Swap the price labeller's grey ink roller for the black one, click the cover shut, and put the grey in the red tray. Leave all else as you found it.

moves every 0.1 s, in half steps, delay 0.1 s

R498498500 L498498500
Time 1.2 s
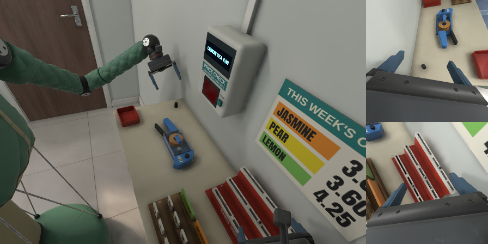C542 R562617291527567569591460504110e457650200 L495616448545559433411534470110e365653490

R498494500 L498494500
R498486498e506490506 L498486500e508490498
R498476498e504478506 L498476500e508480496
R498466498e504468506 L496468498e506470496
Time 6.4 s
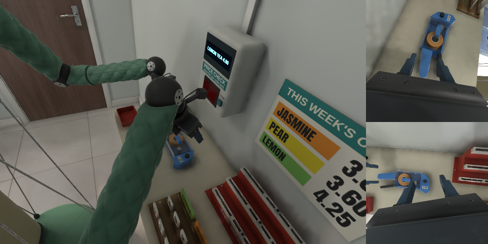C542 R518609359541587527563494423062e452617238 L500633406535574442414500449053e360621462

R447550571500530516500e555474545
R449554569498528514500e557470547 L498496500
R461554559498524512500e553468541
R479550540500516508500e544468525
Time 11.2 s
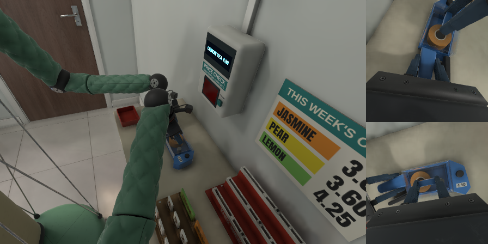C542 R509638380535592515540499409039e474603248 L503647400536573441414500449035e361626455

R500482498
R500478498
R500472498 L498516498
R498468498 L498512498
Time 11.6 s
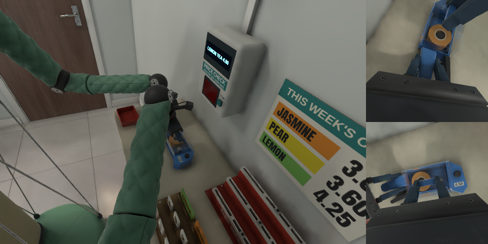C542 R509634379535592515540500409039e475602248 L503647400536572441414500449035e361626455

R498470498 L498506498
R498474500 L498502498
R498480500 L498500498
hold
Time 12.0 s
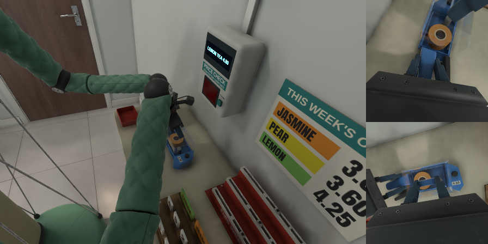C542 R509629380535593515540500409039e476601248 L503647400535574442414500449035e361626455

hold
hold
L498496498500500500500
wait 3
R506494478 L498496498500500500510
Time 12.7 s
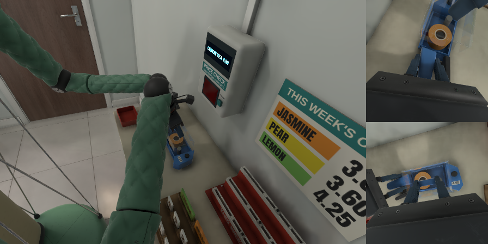C542 R509628380535593515540499409039e477601248 L503647400535574442414500449035e361626455

R515490458 L498496498500500500505
R525488438 L498496496
R531488420 L498494496
R535488412 L498480500502498500500
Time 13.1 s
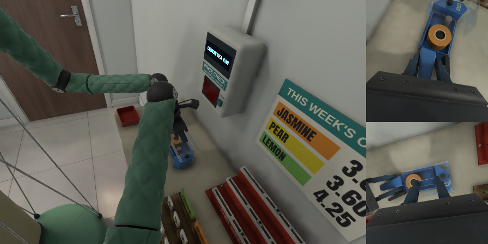C542 R513627370535593515540499409039e476598241 L503647400535574442414500449040e361625455

R537490411 L496462502
R535492412 L496448498502496502500
R531492418 L498442486504490506500
R523494436 L504460468508482510500
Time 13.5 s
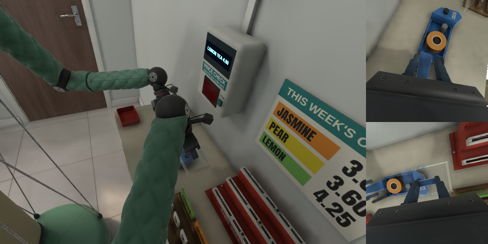C542 R522625351535593515541500409039e474592223 L502639400536575444416500446040e362625457

R517494456 L509482450512476512500
R508496478 L511494440514472512500
L511498442514472512500
L511498442514472514500e545532409
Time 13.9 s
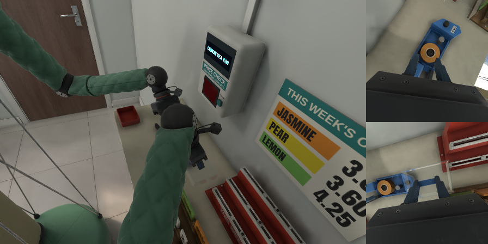C542 R525625343535593515541500409039e472589214 L505635389537583458428498431040e368627450

L509498442514472514500e542544369
L507498440514472514500e536544351
L507498444514474512500e534532352
R498496500 L505498458512480510500e528518386
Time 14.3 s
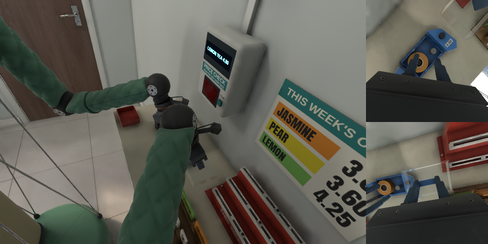C542 R525625343535593515540500409039e472589214 L507635376535590475444499417040e376636425

L500500474508486508500e521506430
L500500490e514502466
hold
hold
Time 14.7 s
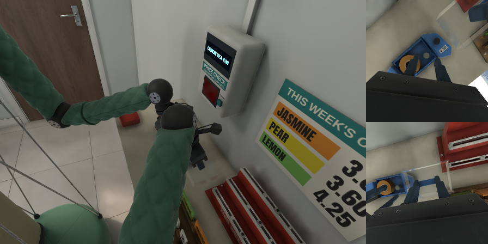C542 R525625342535593515540500409039e472589214 L508635371533593482452500413040e379638407

hold
hold
hold
R498498502
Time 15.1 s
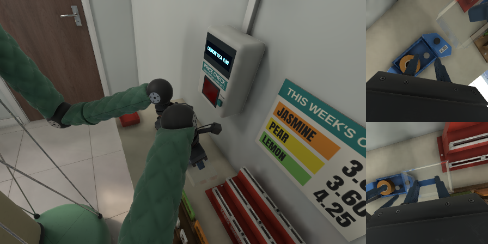C542 R525625342535593515540500409039e472589214 L508635371533593482451500413040e379639407

L496498502
hold
hold
R496498502
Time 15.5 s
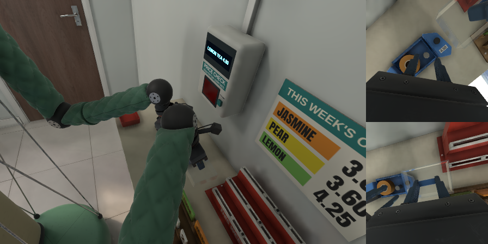C542 R525625343535593515540500409039e472589214 L508635371533593482451500413040e379639407

hold
L502508498500500500487e506500484
L508526496e501504456
L510538494e495508438
L508536494e493506434
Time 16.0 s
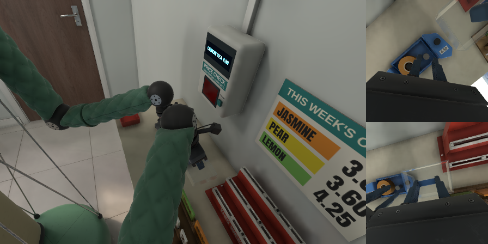C542 R525625343535593515540500409039e472589214 L509638371533593482451500413027e378639403

L502524498e497502452
L498510502e502500478
hold
hold
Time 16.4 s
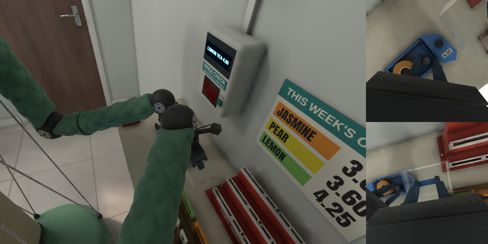C542 R525625343535593515540500409039e472589214 L510644369533593482451500413027e376640393

R498496502
hold
L498496500500500500473
hold
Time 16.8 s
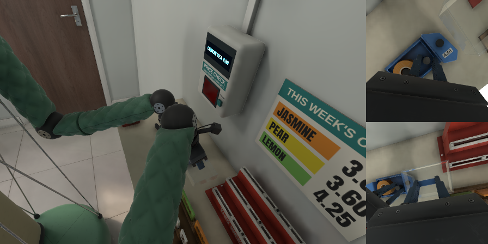C542 R525625343535593515540500409039e472589214 L510644370533593482451500413027e376640393

hold
L498498502
hold
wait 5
L498494502
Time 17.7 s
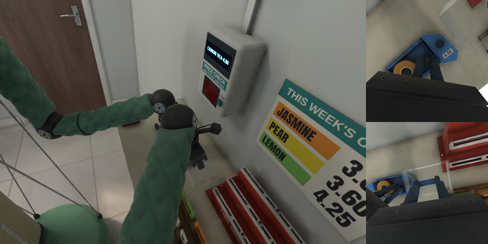C542 R525625343535593515540500409039e472589214 L510644370533593482451500413017e376640393

L498478502e512498474
L498460502e519496450
L496448500
L490444506500498500500
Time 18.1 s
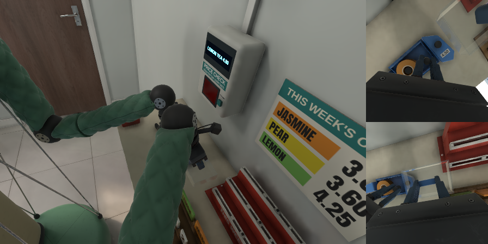C542 R525625343535593515540500409039e472589214 L510639370533593482451500413017e377640387

L468452526500494500500
L445464547500492500500e474506484
L429482559500488500500e452508467
L419494565500486500500e440508481
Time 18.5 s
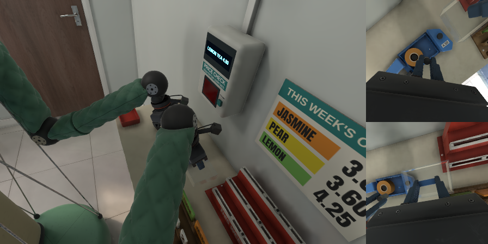C542 R525625343535593515540500409039e472589215 L502630377534593483456500410017e375640384

L417500567500486500500e436508505
L419500569500488500500e438508515
L421500569502488500500e440506517
L417500571502486500500e436504515
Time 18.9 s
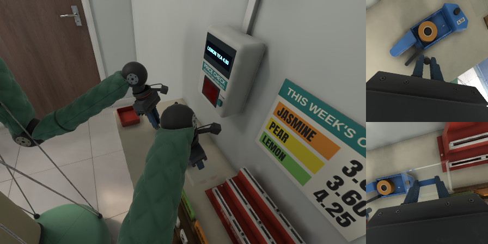C542 R525625343535593515540500409039e472589214 L484630391536592487465500406017e359642383

L419498567500486502500e438500513
L419498565500486502500e440498511
L417500567500486500500e436498511
L417502567500486500500e436496511
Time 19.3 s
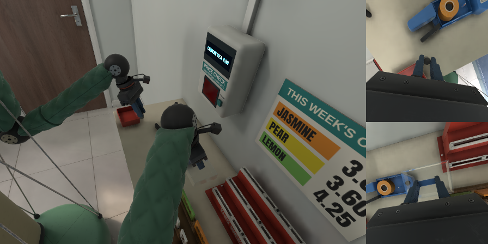C542 R525625343535593515540500409039e472589214 L467630406537593491475500403017e343643385

L421504567500488500500e438494509
L429508559500488500500e444492505
L451522541
L476530522500496500500
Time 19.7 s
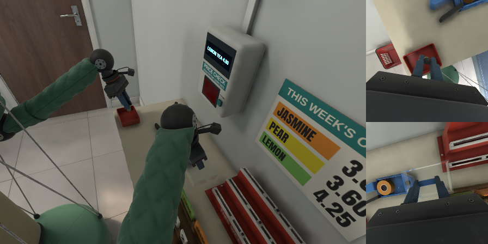C542 R525625343535593515540500409039e472589214 L451631419537593494484500401017e327641386

L490522508
hold
hold
L498498502
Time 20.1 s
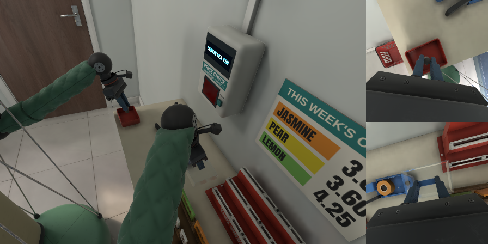C542 R525625343535593515540500409039e472589214 L449635421537593494485500401017e322640385

hold
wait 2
L498500502
hold
L498498502
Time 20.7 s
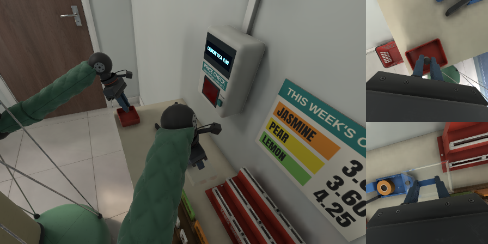C542 R525625343535593515540500409039e472589214 L449636421537593494485500401017e322640385

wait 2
L496512502
L498528502
L498534502e490498500
L498532502
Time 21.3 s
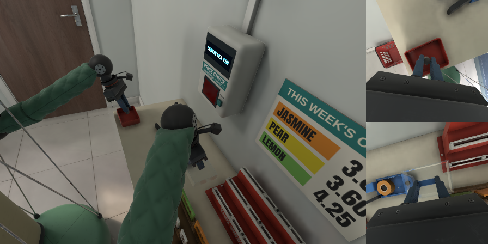C542 R525625343535593515540500409039e472589214 L449639421537593494485500401017e321640385

L496524502
L498514500
L498504500
hold
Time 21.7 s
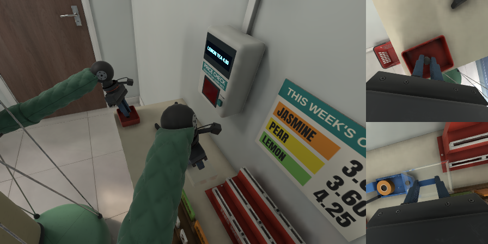C542 R525625343535593515540500409039e472589214 L449644421537593494485500401017e318639384

hold
L498500502500500500521
hold
hold
hold
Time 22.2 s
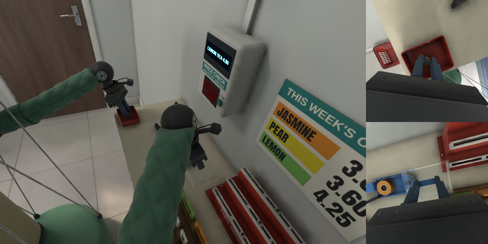C542 R525625343535593515540500409039e472589214 L449645421537593494485500401029e318639384

hold
hold
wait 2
L498486500
L498468502
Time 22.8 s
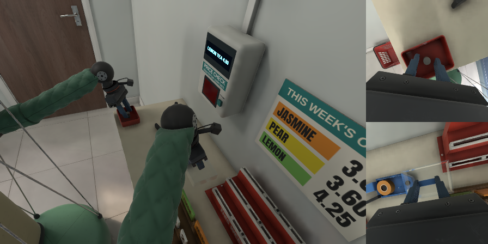C542 R525625343535593515540500409039e472589214 L449644421537593494485500401038e318639384

L500450502e530506516
L504442504e540508523
L522448516e562512529
L554464533500500498500e585514537
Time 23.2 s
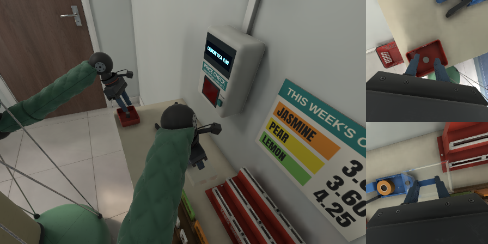C542 R525625343535593515540500409039e472589214 L450634422537593494485500401038e323640386

L577480545e599512545
L591492551500502496500e603508547
L593498553498502496500e601504545
L593498555498500496500e597500543
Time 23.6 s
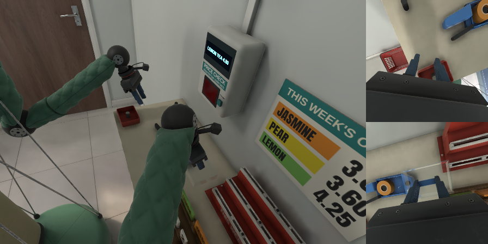C542 R525625343535593515540500409039e472589214 L469631432539592494484500401038e342643395

L591496553500500494500e591494543
L593496553e591490543
L591502551500500494500e587488539
L583510545e576486533
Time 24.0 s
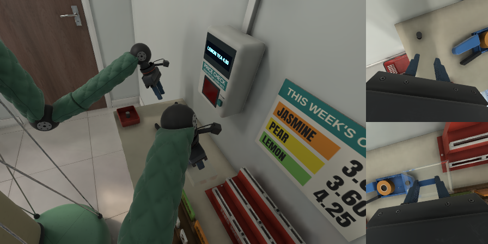C542 R525625343535593515540500409039e472589214 L490631443542591493484500401038e362642404

L566522535500500496500
L540530517
L518528504
L504512500
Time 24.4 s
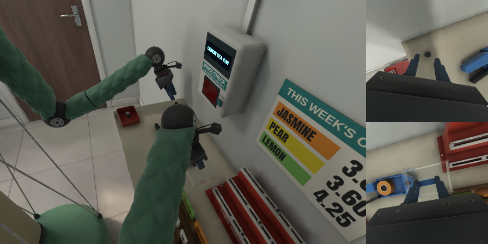C542 R525625343535593515540500409039e472589214 L503636449543590493484500401038e373639409

hold
hold
hold
L504518496500500500494
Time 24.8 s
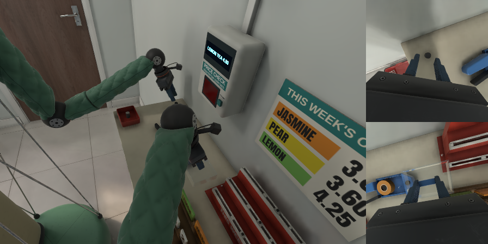C542 R525625343535593515540500409039e472589214 L503637449544590493484500401038e373640408

L512534492
L512536492
L508528496e504500502
L502516500
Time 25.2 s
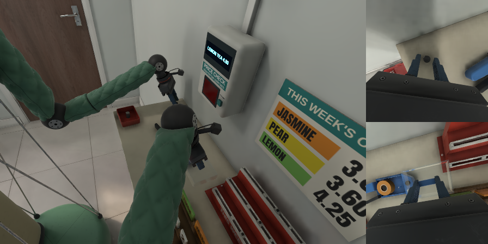C542 R525625343535593515540500409039e472589214 L506644448543590493484500401032e373640406

L498504502
hold
hold
L498498500500500500468
hold
